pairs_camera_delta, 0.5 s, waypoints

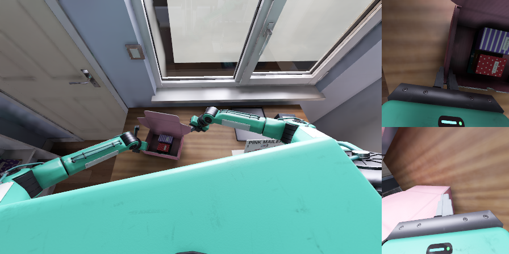R 3 19 870, -49 38 78, 85 41 34, 0. L -304 135 879, 4 31 95, 98 18 -10, 9. Base. Head -12 60. Camera 889, 0 -50 -87

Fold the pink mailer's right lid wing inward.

R: position x=+2 y=+0 z=+0 grip=+1 | L: rotation rx=-0.2 ry=+0.6 rz=+0.8 grip=-9 | base forward=+0 left=+0 turn_left=+0.0
